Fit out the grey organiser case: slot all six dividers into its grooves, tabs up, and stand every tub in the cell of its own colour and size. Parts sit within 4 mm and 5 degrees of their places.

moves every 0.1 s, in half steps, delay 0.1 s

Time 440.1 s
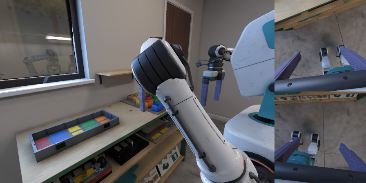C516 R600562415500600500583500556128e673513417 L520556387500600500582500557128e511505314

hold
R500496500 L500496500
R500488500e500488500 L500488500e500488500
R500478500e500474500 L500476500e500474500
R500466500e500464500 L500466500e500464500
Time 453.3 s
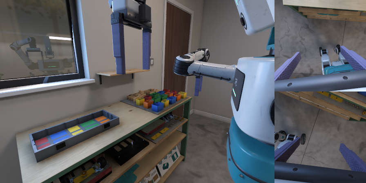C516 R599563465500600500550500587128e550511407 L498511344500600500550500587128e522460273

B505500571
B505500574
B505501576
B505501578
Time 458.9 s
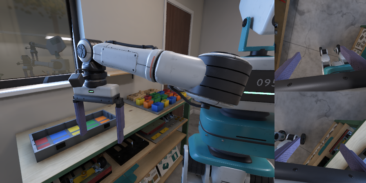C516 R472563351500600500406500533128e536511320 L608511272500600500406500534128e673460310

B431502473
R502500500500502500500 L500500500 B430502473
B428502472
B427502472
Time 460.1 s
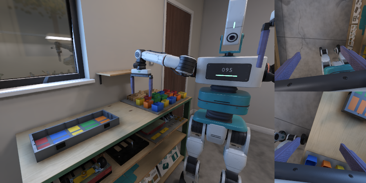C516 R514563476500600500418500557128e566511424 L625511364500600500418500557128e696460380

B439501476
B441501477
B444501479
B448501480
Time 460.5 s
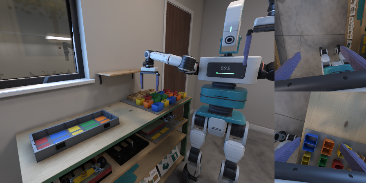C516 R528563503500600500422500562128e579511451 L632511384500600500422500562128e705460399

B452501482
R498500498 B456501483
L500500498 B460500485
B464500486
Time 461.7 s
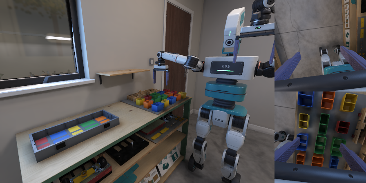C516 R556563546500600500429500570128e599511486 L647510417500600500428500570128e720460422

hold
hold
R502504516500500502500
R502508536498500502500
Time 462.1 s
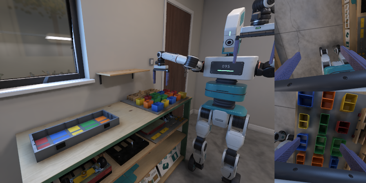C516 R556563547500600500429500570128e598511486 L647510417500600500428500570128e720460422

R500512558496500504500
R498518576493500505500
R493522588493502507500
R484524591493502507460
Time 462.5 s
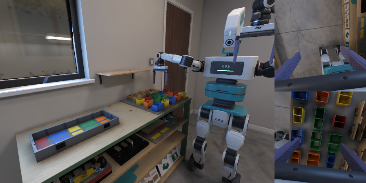C516 R555566560497600496429501570128e586508497 L647510417500600500428500570128e720460422

R474526590493500507460
R465528585495500508460
R451530579495500508500
R442530572495500508460
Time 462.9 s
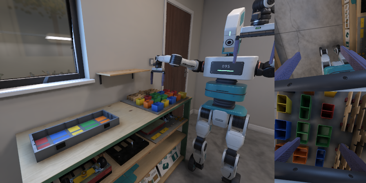C516 R549573579492599490429501570111e572507516 L647510417500600500428500570128e720460422

R435532568495500510460
R429532563495502510460
R424532554495502508460
R420532550495500508468
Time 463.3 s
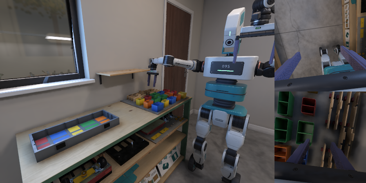C516 R532581595486598485429501570037e565509534 L647510417500600500428500570128e720460422

R421532544495500508500
R426530534
R448530521498502504500
R469526507500502504500e498508522
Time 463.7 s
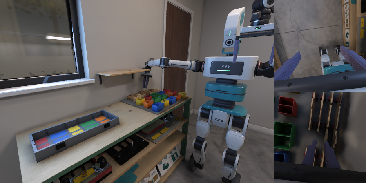C516 R518588603483597481429501570024e563514549 L647510417500600500428500570128e720460422

R486516499
R494504497
hold
hold
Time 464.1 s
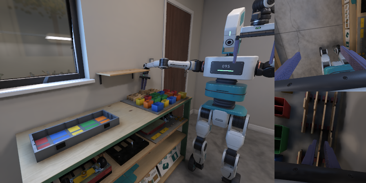C516 R516590603482597482429500571024e563514550 L647510417500600500428500570128e720460422

R496510496500498500500
R493522493
R493532493
R493536493
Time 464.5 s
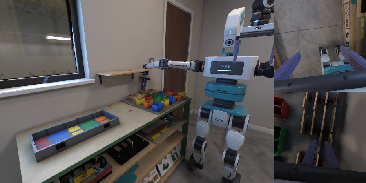C516 R515594602482597482429500570024e563516550 L647510417500600500428500570128e720460422

R495532493
R496526496
R496516498
hold
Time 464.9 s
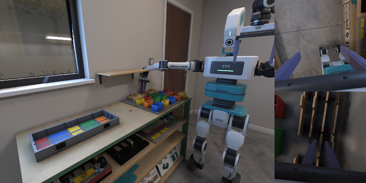C516 R513600601482597482429500570024e562519550 L647510417500600500428500570128e720460422

R500500500
R502498500500500500476
hold
hold
hold
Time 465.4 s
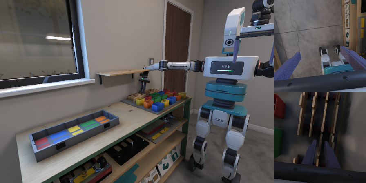C516 R514600601482597482429500570024e562519550 L647510417500600500428500570128e720460422

hold
hold
hold
hold
R500484500
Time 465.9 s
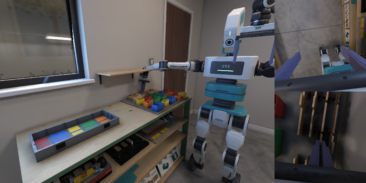C516 R514599601482597482429500570005e562519550 L647510417500600500428500570128e720460422

R500466500
R500452500
R502444498
R509436495e505462490
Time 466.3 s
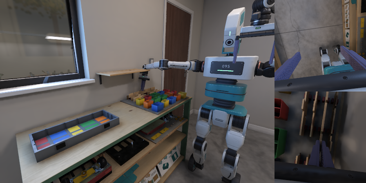C516 R514588601482597482429500570005e563515549 L647510417500600500428500570128e720460422

R519434488
R545454473498498500500
R567478457
R578492444500496500500
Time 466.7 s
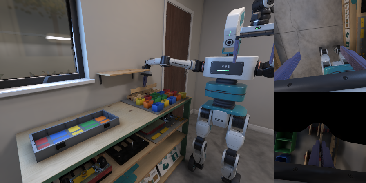C516 R523580596481596481428500570005e565508539 L647510417500600500428500570128e720460422

R585496435
R586498429500496498500
R582498424498496496500e533486419
R575498419498494496500
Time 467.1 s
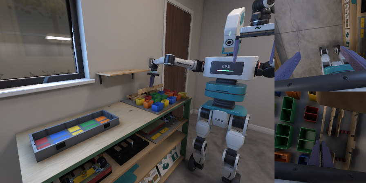C516 R543579578482596481426500568005e571505520 L647510417500600500428500570128e720460422

R564498412500494498500
R542498402500494498500
R517500395498492498500
R483502398498492498500
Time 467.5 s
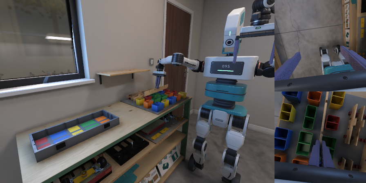C516 R550578559483596480423499564005e583505501 L647510417500600500428500570128e720460422

R453500407500492498500
R437500413500494500500
R431502414498494502500
R426502418498494502500e513506487
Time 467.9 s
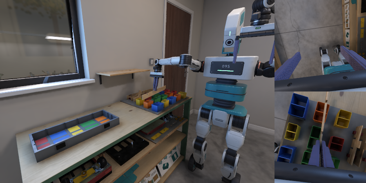C516 R536578537485597479420500560005e591508492 L647511417500600500428500570128e720460422

R424502420500494500500e504502496
R424502422500494502500
R424502424498494502500
R423504428498494502500
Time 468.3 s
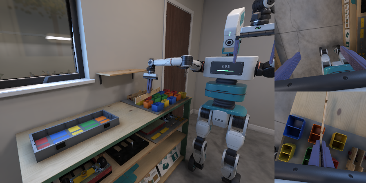C516 R519579519487597479417501556005e591510492 L647510417500600500428500570128e720460422

R426506434
R443504448500496502500
R461502466
R480500484
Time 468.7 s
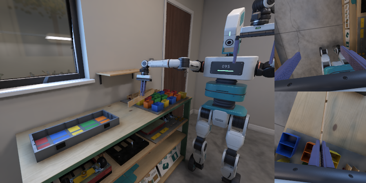C516 R509580510487597479416500554005e587513495 L647510417500600500428500570128e720460422

hold
hold
hold
B501500500
B505500500
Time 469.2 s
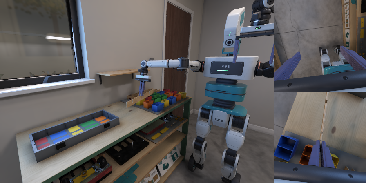C516 R508580509486597478416500554005e586513495 L647510417500600500428500570128e720460422

B513500500
R498500500 B522500500
B531500500
B540500501
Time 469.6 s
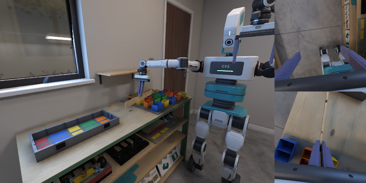C516 R503580504486597478416500554005e580513489 L642510412500600500428500570128e713460415

B547500501
B553500500
B558500500
B562500501
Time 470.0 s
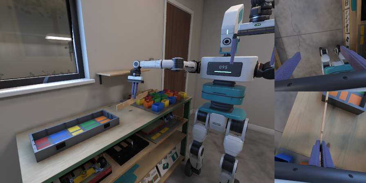C516 R488580489486597478416500554005e564513472 L627510396500600500428500570128e697460399

B565500501
B567500501
B568500500
B567500500
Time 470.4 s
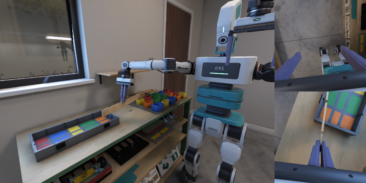C516 R465580464486597478416500554005e543513450 L604510372500600500428500569128e677460378

B565500501
B562500501
B558500500
B552500500
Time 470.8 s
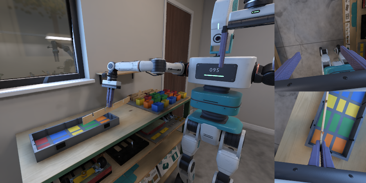C516 R447580446486597478416500554005e524513430 L587511354500600500428500569128e658460357

B545500501
B538500501
B531500500
B522500500
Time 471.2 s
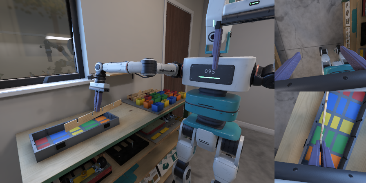C516 R434580432486597478415500553005e512513417 L574511340500600500428500569128e646460345

B512500500
hold
hold
hold
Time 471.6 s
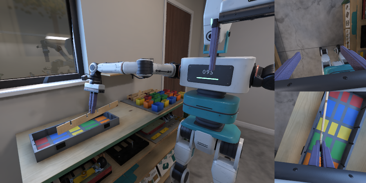C516 R431580429486597478415500553005e510513415 L570511337500600500428500569128e643460343

hold
hold
hold
hold
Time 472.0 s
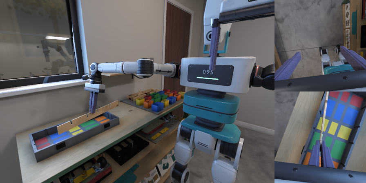C516 R431580429486597478415500553005e510513415 L571510337500600500428500569128e644460343

R485494490500504500500
R468490479500510500500
R449492465500518500500
R434496455500522502500
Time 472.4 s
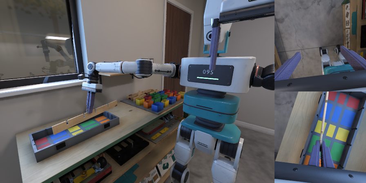C516 R423578423485597480421500561005e507514418 L571510337500600500428500569128e644460343

R436504455500520502500
R447510464498518502500
R468516477498512502500
R483520488498506502500
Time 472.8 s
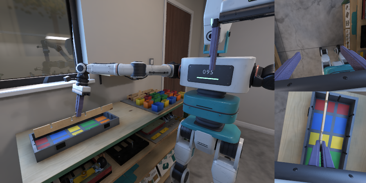C516 R413581416482597482428500570005e501517425 L570510337500600500428500569128e644460343

R492526495498502504500
R496530498498500504500
R500520498498500502500
hold
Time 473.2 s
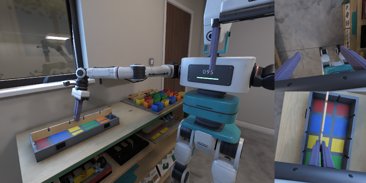C516 R412586416480596480429500570005e501520424 L570510337500600500428500569128e644460343

hold
hold
R498500502
R498500502500502500500
R500502504
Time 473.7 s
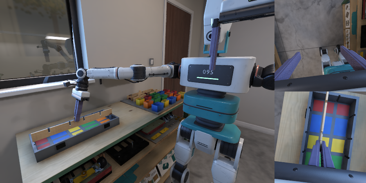C516 R412586416480596480429500570005e501520424 L571510337500600500428500569128e644460343

R500504502
R500506500
R500508500
R500510500
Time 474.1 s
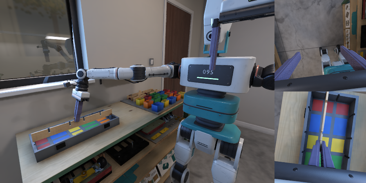C516 R412587416480596480430500571005e501521424 L571510337500600500428500569128e644460343

R500510500
R502506502e498498500
R504504502e502496496
R504504502e498498498
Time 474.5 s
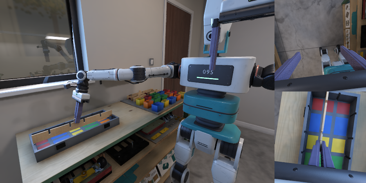C516 R412589416480596480429500571005e501521424 L570510337500600500428500569128e644460343

R502506500502500498500
R498506500
R498508500502500498500
R500508500502500498500
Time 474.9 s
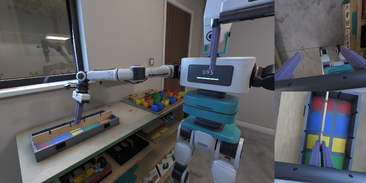C516 R412591416481596482429500571005e500522425 L571510337500600500428500569128e644460343

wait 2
R500498500
hold
R500504500
R500512500
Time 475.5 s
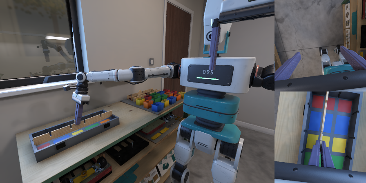C516 R412591416482597482429500571005e500523425 L571510337500600500428500569128e643460343

R500520500
R500524500
R500526500
R500524500
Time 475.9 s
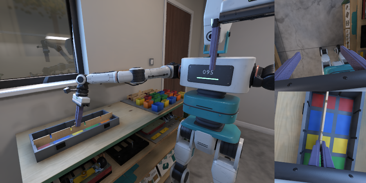C516 R412597416482597482429500571005e500526426 L571510337500600500428500569128e644460343

R500520500
R500514500
R500508500
hold
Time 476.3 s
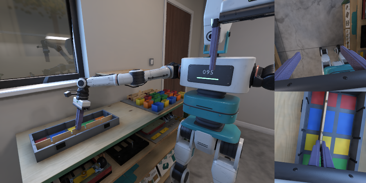C516 R412600416482597482429500571005e500527426 L571510337500600500428500569128e644460343

hold
R500502500500500500513
hold
hold
hold
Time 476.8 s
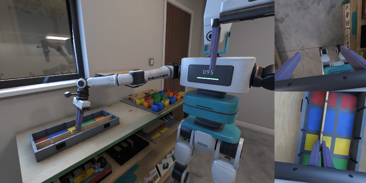C516 R412600416482597482429500571018e500528426 L571511337500600500428500569128e644460343

hold
hold
R502490502
R504474504
R511456507
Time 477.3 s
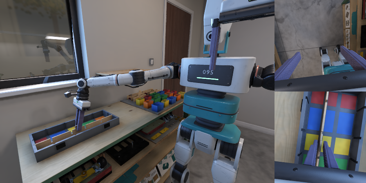C516 R413599417482597482429500571018e500526425 L570510337500600500428500569128e643460343

R521444510e519460476
R537450510e530460463
R560470506
R564488503500500500518
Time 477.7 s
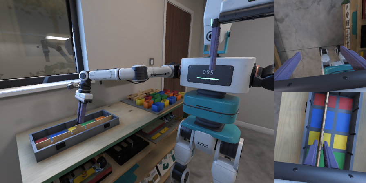C516 R419588419481597482429500571018e508519416 L571510337500600500428500569128e643460343

R552496501
R532500501502500498500
R514502501
hold
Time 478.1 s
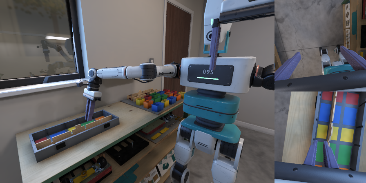C516 R429587419481597482429499571036e514518411 L571510337500600500428500569128e643460343

hold
hold
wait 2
B498500500
B491500500
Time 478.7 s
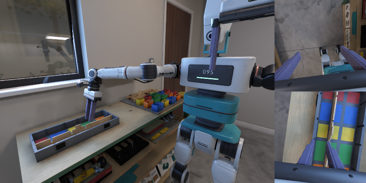C516 R429587419482597482429499571036e514518411 L571511337500600500428500569128e644460343

R500498500 B482500499
B473500498
B464500498
B456500498
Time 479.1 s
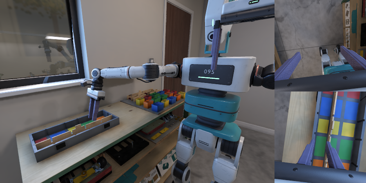C516 R437587428482597483430499571036e522518420 L578511345500600500428500569128e651460351

B450500498
B444500498
B439500497
B436500497
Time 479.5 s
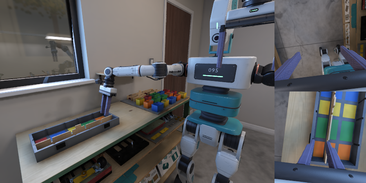C516 R451587444482597483430499571036e538518438 L592511361500600500428500570128e667460368

B434500497
B432501497
B433501496
B435500496
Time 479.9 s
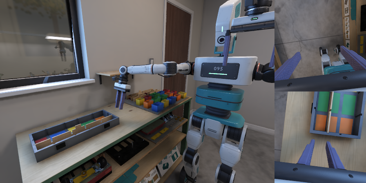C516 R475587470481597483431499572036e559518460 L615510385500600500429500571128e688460389

B437500497
B441500498
B446500498
B453500498
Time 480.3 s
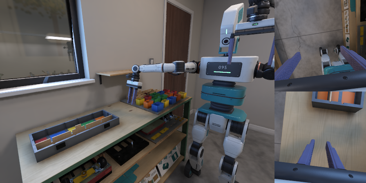C516 R492587488481597483431499573036e578518480 L631510402500600500430500571128e706460408

B460500498
B468500498
B476500499
B486500499
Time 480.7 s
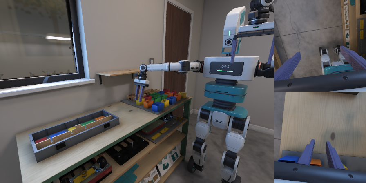C516 R504587502481597483432499573036e589518491 L643510415500600500430500572128e716460418

B495500500
hold
hold
hold
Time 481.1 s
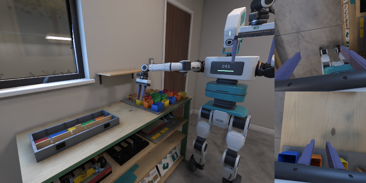C516 R505587502481597483432499573036e589518491 L643511415500600500430500572128e717460419

hold
hold
hold
R511498513
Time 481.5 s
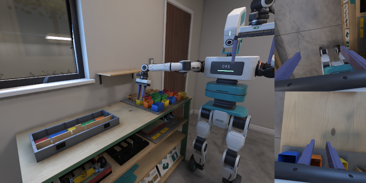C516 R505587502481597483432499573036e589518491 L644510416500600500430500572128e717460419

R525496529
R539494548502500502500
R552494564504498502500
R561496573e520490486
